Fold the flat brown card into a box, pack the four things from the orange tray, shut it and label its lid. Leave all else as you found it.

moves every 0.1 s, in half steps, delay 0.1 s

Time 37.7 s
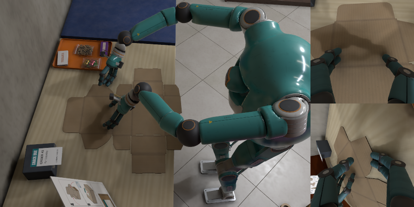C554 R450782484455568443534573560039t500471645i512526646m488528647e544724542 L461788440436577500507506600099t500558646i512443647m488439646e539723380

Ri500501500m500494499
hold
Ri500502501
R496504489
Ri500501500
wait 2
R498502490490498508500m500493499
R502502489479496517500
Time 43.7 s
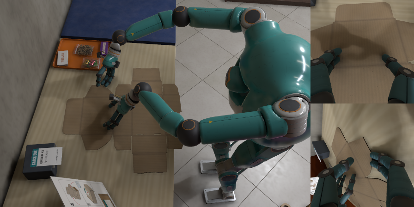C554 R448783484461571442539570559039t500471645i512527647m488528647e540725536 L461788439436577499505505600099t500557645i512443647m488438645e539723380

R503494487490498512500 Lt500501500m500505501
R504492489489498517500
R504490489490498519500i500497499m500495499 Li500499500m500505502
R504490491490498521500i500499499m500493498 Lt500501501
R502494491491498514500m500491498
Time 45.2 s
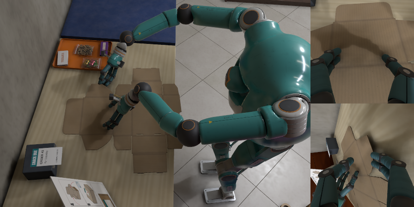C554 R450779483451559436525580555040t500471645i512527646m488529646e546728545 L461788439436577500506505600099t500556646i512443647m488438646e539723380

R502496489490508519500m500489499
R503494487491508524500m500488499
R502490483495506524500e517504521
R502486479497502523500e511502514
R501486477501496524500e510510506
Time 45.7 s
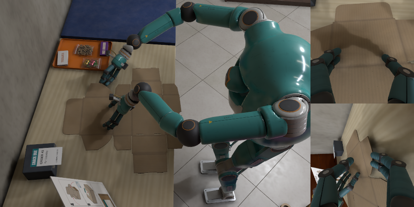C554 R451777483437547438513585552039t500471645i512528646m488526646e551729551 L461788439436577499505505600099t500556646i512443647m488438645e539723380

R503488475507490521500m500491499e506512501
R502488471510486518500m500494500e499508496
R500490469512484516500m500498501e496508493
R500492469512482516500m500502502e496510491
R499496476508486510500m500506503
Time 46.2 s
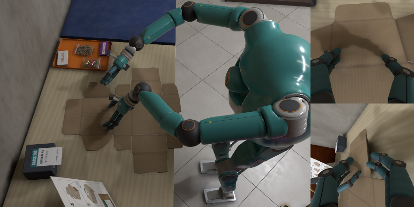C554 R452773478437544436492579561034t500471645i512528646m488516644e551730551 L461788439436577499505505600099t500556646i512443647m488438645e539723380

Rm500509503
R495506497497504497500m500511503
R493512508491514488500m500512503
R493516514493518479500m500513502
R492516518500518471500i500496500m500513502
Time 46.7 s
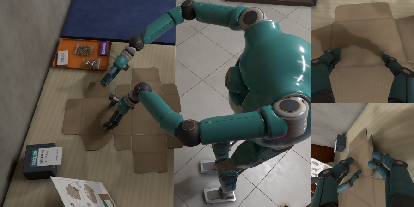C554 R452775479437547439502580560039t500471645i512532647m488523646e549725551 L461788439436577499505505600099t500556646i512443647m488438645e539723380

R492516522508514463500i500494500m500512502
R491520524515512456500
R488524519512506452500i500498500m500500499
R483528514506502452500i500501500m500495499
R487528507499498457500m500495499
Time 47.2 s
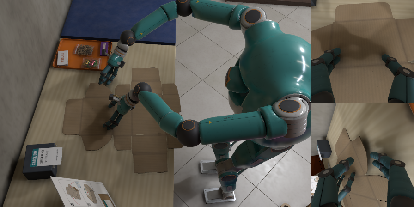C554 R450781484457574448537567564041t500471645i512527647m488531647e541718541 L461788439436577499505505600099t500556646i512443647m488438645e539723380

hold
hold
hold
R497504503500500498500
hold
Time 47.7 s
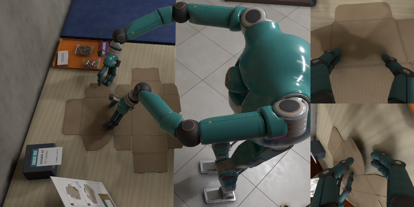C554 R450782485465577446542564564040t500471645i512528647m488529647e539720536 L461788439436577499505505600099t500556646i512443647m488438645e539723380

hold
R484506475502496500500
R472504455501492504500
R475502460497482523500
R486500485493472544500
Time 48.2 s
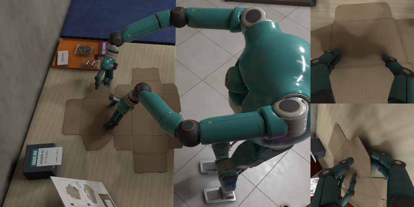C554 R446782478464574444533567566040t500471645i512528647m488529647e537722529 L461788439436577500505505600099t500557646i512443647m488438645e539723380

R493500497491468555500
R491496498493470555500
R493500497495480536500
R496502499
hold
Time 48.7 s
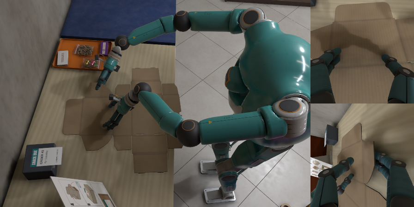C554 R445781478452556432493574566040t500471645i512529647m488528647e542732535 L461788439436577500506505600099t500556646i512443647m488438645e539723380

hold
Rt500504500m500495500
Rt500505500
Rt500505500m500495500
Rt500505500m500495500
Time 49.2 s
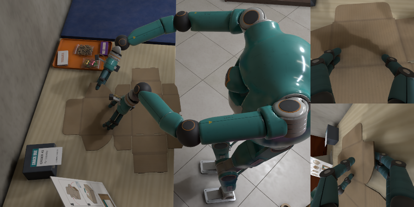C554 R445781478452556432493575566034t500475645i512529647m488524647e542732535 L461788439436577500506505600099t500556646i512443647m488438645e539723380

Rt500505500m500499500
Rt500505500
Rt500505500
Rt500505500
Rt500505500
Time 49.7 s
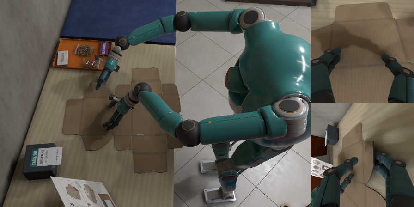C554 R445781478452556432493575566026t500483645i512529647m488524647e542732535 L461788439436577500506505600099t500556646i512443647m488438645e539723380

Rt500505500
Rt500505500
Rt500505500
Rt500505500
Rt500505500
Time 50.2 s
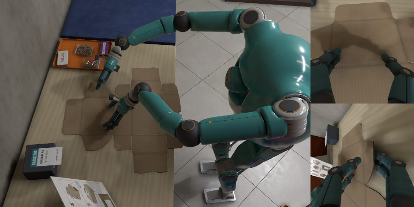C554 R445781478452556432493575566019t500491645i512529647m488524647e542732535 L461788439436577500506505600099t500556646i512443647m488438645e539723380

Rt500501500i500499500m500498500
Rt500504497i500494498m500494498
Rt500511494i500488497m500488496
Rt500518489i500483495m500482494
Rt500515491i500486496
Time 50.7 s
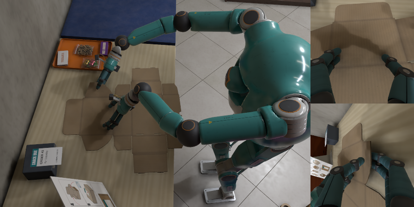C554 R445781478452556432493575566000t500502640i512519644m488516645e542732535 L461788439436577500506505600099t500556646i512443647m488438645e539723380

Rt500512493i500488496m500486495
Ri500489497 L507532496
Rm500486495 L507516496
L516496499
Rt500512493i500488496 L556482502495502495500
Rm500486495 L597472506497500497500
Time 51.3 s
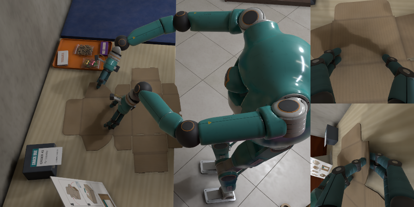C554 R444781478452556432494575566000t500502640i512518645m488515645e542732536 L466787440438579499506507600099t500558646i512443647m488441646e539722377

L622482504499498494500t500501500
L624498506498496492500
L579504504499496494500
R500506500
L504506499
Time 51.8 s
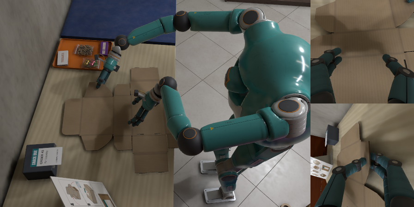C554 R444781478452556432493575566000t500502641i512518645m488515645e542731535 L489784441441580497504507600099t500559646i512443647m488442646e540721371

hold
L502504500
R500500500 L502500500500500500500
R502500500 L535492503500498500500
R504504499 L581484507502496498500
R504506501 L612488509501496496500
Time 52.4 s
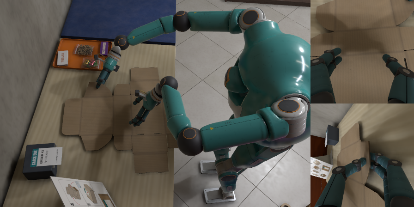C554 R444780477452556432494575566000t500502641i512518645m488515645e542731536 L494783441441581496503507600099t500559646i512443647m488442646e540721370

L623498508501496494500
L589518505499496494500
L537538502
L506544501
L500536500
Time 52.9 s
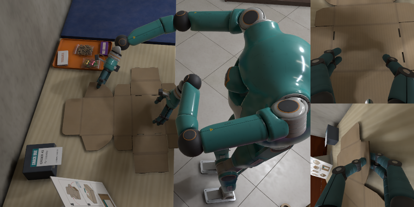C554 R445781478452556432494575566000t500502641i512518645m488515645e542732536 L515786443444583495501507600099t500559646i512443647m488442646e541726372

L500520500
Rt500512494i500487496m500485494 L502512500
hold
Lt500501499
Rt500513493i500486495m500484494 Lt500502499
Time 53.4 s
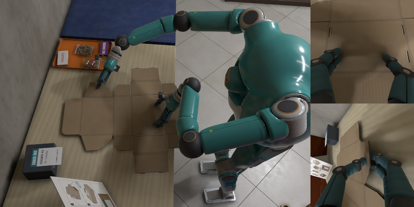C554 R445781478452556432494575566000t500502641i512518645m488515645e542732536 L515789443444582496500505600099t500558646i512443647m488442646e541727371

hold
Lt500502500
R502498498
hold
hold
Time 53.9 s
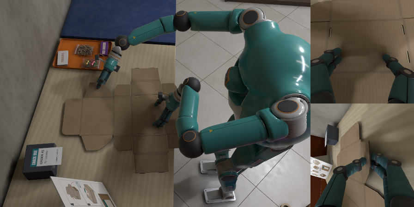C554 R445781477452556433494575566000t500503642i512518646m488515646e543731536 L515789443444582495500506600099t500558645i512443647m488442646e541727372

R506488501501496504500 L502514500500500498500t500503500m500501501
R511474502500492508500 L502516500
R515470503499490515500
R517470502500490518500t500513492m500482492 L502518498
R521464504499488523500 Lm500502501
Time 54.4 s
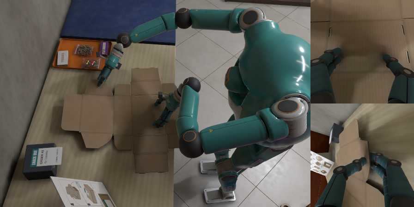C554 R447774478450551430482573566000t500503642i512518645m488516647e545731542 L515789443444582495500506600100t500559645i512443647m488441646e541727372

R527456502500486527500
R536450505501484535500 Lt500503501
R546446504502484538500
R555446507505484542500
R563450507507484543500i500488496m500481491 L502518498500500498500m500502501
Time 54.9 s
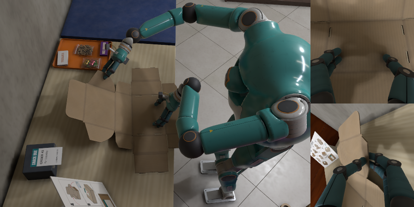C554 R458761479445536425452560564000t500502642i512517645m488516647e556732555 L515788443444582496501505600100t500559646i512443647m488441647e541727372

R572458509508484545500
R578464510510484545500 Lt500502499m500503501
R584474509519484541500
R586482510526484537500 L500518498
R588494510532486534500
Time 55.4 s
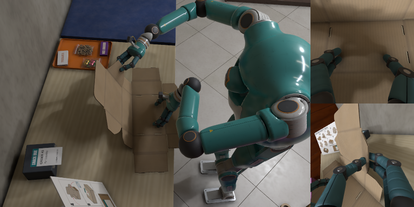C554 R479751480443526422425524562000t500502642i512516645m488516647e572732569 L515789443444582496501506600101t500560645i512443647m488441647e541727372

R584504511533490530500i500490497
R563510509527496521500
R542512503519498512500
R535514499514496507500e518498508 Lm500503501
R529514504512500508500e541558508 Lt500499500
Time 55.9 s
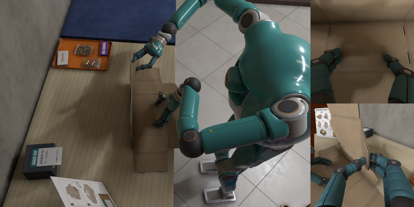C554 R494752480442530425420495560000t500502642i512516645m488516647e579718576 L515789443444582496501506600101t500561645i512443647m488442646e541727372

R526516509512504508500e542562505
R528518508522502508500e536542505
R539526510540500506500e528522504 Lt500499501m500504501
R539528512554498505500t500514491i500492497m500479490
R525524513556492502500 Lt500498501
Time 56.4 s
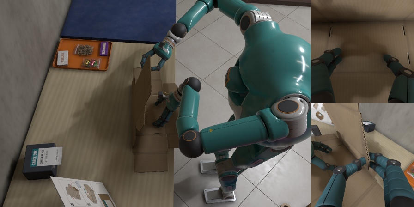C554 R505756482439545435421472555000t500502642i512516645m488517647e587727578 L515789443443582496501506600102t500561645i512443647m488442646e541727372

R509516512555488500500
R505514513555486498500 Lt500497501
R499510513555478498500
R486502511557462500500
R474494512557450500500 Lt500496501
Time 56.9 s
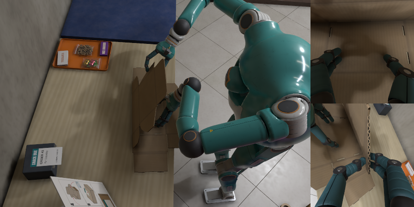C554 R506758484448571452415450517000t500502642i512518645m488516646e575716575 L515789443443582496501506600101t500561646i512443647m488442646e541727372

R471492508557446500500
R470490504551448499500i500488497m500482491 Lm500504501
R469490500541454499500 Lt500496500
R471490496533458499500
R470488494529462500500 Lt500496500m500505501
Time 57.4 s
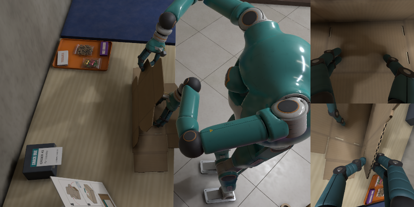C554 R500755485465587466422453459000t500502642i512520645m488514646e561711566 L515789444443582496501506600101t500560645i512443647m488441646e541727372

R467486489529462500500
R462482484526460498500 Lt500496501
R465484481520466496500 Lt500495501
R479490486511482496500 Lm500506502
R487494495496502489500 Lm500507502
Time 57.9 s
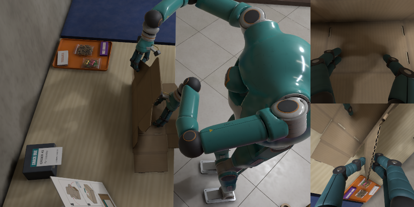C554 R492752483476594474437465431000t500501643i512517645m488514645e550709556 L515789443444582496500506600101t500560645i512443647m488440646e541727372

R484498503474520473500
R481500506459532462500
R479502509456536456500t500516490i500490497 Lm500508501
R479502507453538455500m500485493
R474502504451536455500i500488496
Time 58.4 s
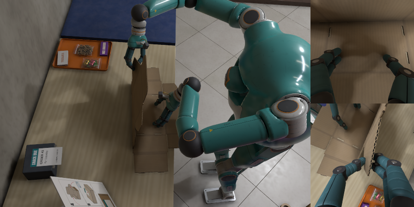C554 R488752484497585447412472461000t500501643i512519646m488513645e551715556 L515789443443582496500506600101t500560645i512443647m488440646e541727372

R470502504450534456500 Lt500495501m500509502
R468504503450534456500
R466506503452534457500
R464510502457530460500 Lm500509502
R459512501459526464500
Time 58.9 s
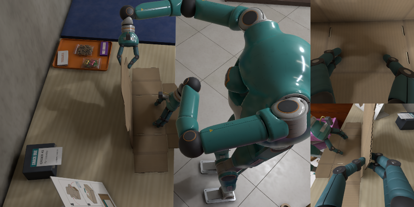C554 R480752484503552415400501497000t500501643i512518646m488513644e550726551 L515789443443582495500506600101t500560645i512443647m488441647e541727372

R457514499459526464500 Lm500510502
R456516497459526464500
R458520495464526467500t500517489m500486495
R460522494469526468500
R459522492469526470500
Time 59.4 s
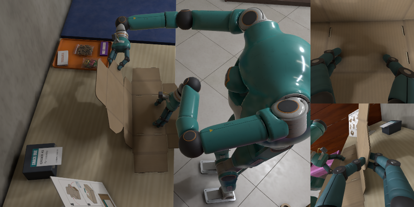C554 R468755484493519402407535513000t500501643i512517646m488514644e546735540 L515789443443582496500506600100t500559645i512443647m488441647e541727372

R459524492473526469500 Lm500511501
R459526492479526470500 Lt500495501
R468522493486520474500
R480512494
Lm500512502
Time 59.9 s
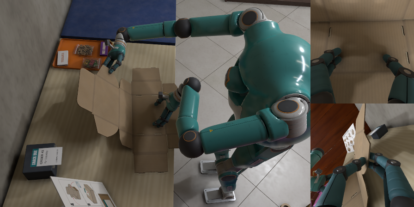C554 R460761484478505403421558521000t500502642i512517646m488514645e544739532 L515789443443582496500506600100t500559645i512443647m488441646e541727372

hold
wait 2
Rt500509494i500493497m500492497
R498500500t500501500i500499500m500499500
R498500502t500499500i500501500m500501500 Lm500512502
R499500506t500497500i500502500m500502500
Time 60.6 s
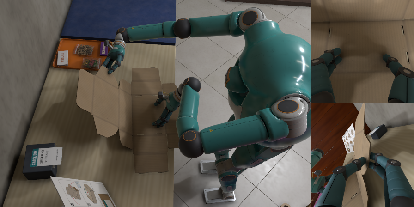C554 R460760483478506403421558521000t500501643i512519647m488516645e544739531 L515789443443582495500506600100t500559645i512443647m488441646e541727372

R502500520t500496500i500503500m500503500
R508500537t500488501i500507500m500507501
R511500551t500475502i500514500m500516501
R511504553t500472502i500521500m500523501
R518526543508500507500t500472502i500520500m500522501 Lt500495501
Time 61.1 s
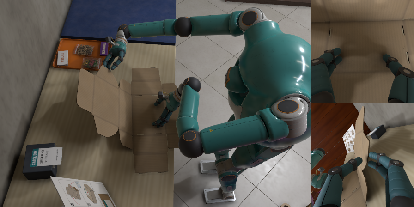C554 R462760492478506403421557521029t500482645i512529647m488527646e545738536 L515789443443582495500506600100t500559646i512443647m488442647e541727372

R525548529516500515500i500511499m500513500
R529552520523500522500t500490500i500502500m500503500
R529542510526498525500i500497500m500498500
R529534504531498528500m500497500
R528530498533498532500t500499500
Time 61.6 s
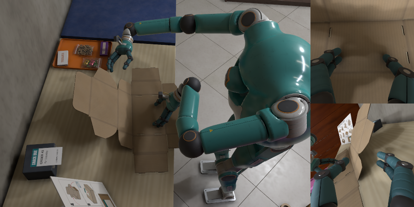C554 R469771498476520405413538530065t500459646i512542647m488542647e556743548 L515789443443582495500506600099t500559646i512443647m488442647e541727372

R525530495531498532500 Lm500512501
R522532487529498529500
R518540478526498525500 Lt500496501
R512544471523498520500
R506530480513500512500
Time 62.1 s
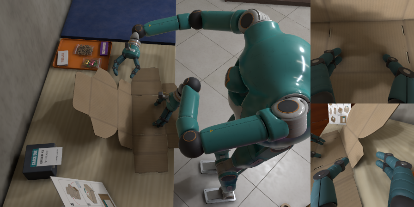C554 R475780495469539413406504535065t500459646i512541647m488541647e565745556 L515789443443582496500506600100t500559646i512443647m488442646e541727372

R500510492 Lm500512502
R498502500
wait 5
R498502500
hold
hold
R501504467
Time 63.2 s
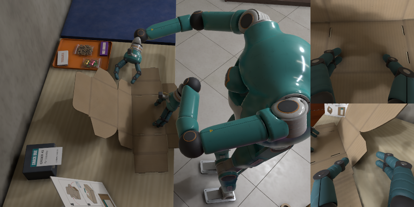C554 R475783493468540414406500535065t500459646i512541647m488541647e566746556 L515789443443582496500506600100t500559646i512443647m488442647e541727372

R507504439e494502493 Lt500495500
R535500452e516496517 Lm500512502
R560490483 Lt500496500
R573480499
R571468495
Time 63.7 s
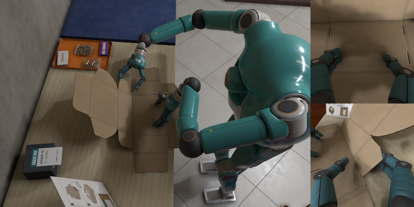C554 R484781484468541415407500536065t500459646i512541647m488541647e572744563 L515789443443582495500506600099t500559645i512443647m488442647e541727372

R559468479
R543474460
R522482440i500497499
R505488429
R491500430i500497500
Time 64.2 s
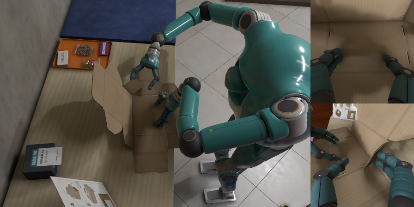C554 R496775474468541415406500535065t500459646i512542647m488541647e573740566 L515789443443582495500506600099t500559645i512443647m488442647e541727372

R485514438i500497500
R483524450i500497500
R485522468i500499500 Lt500496501m500511501
R500504498i500501500
R514484528
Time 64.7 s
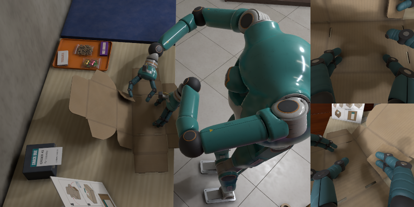C554 R493778461468541414406500535064t500459646i512539646m488541647e567743560 L515789443443582495500506600099t500559645i512443647m488442647e541727372

R519480551 Lt500496501
R515488560e534482536
R500496559
R488500560 Lm500511502
R485498571
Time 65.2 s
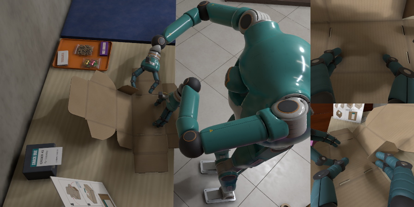C554 R496774475468541415406500535064t500459646i512540646m488540647e575739567 L515789443443582495500506600100t500559645i512443647m488442646e541727372

R488492585
R489488590
R490486586
R493492553 Lt500497501
R496500517
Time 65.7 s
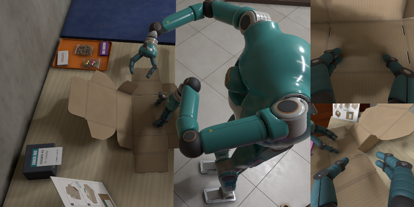C554 R494771497468541415406500535064t500459646i512540646m488540647e581737572 L515789443443582495500506600099t500559645i512443647m488442647e541727372

R498502500
hold
R504502501497502497500t500504500i500496500m500496500
R535502509489514476500t500512500i500488500m500488500
R569500518478526454500t500505500i500497500m500496500 L502514498
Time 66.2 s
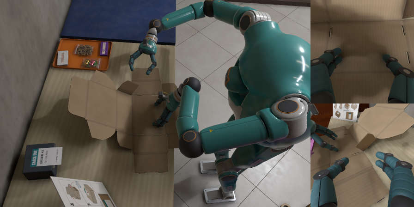C554 R495771498468540414407503536060t500461646i512538646m488538647e584736574 L515788443443582495500506600099t500559646i512443647m488442647e541727372

R587500522474532444500t500507498i500495499m500495499e575454543 L502496498
R589500522471532443500t500504500i500497500m500497500e576450539 L497478497501500496500m500510501
R588498520472530445500t500504500i500495500m500495500 L476472491502498483500t500499500m500504500
R589500516472530445500 L456482485503494469500t500502499m500494499
R587504504472530445500t500509498i500494499m500493499 L447488483504492460500m500491499
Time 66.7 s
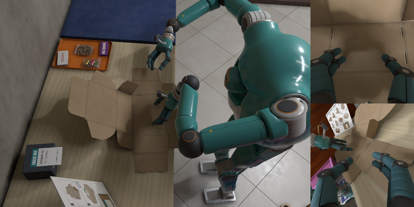C554 R518771503463537414436556552043t500470645i512530646m488530647e605723583 L512785442451587495499505600093t500557646i512443647m488451648e541723369

R585510488471530443500t500501500i500499500m500499500 L445490483505494458500m500492499
R579516467471530443500 L445490481506494460500t500501500
R571518450474530444500t500496501i500501501 L449494482504494462500
R567522441474530444500 L469516490503496477500
R562524436474528446500 L491536498500498492500
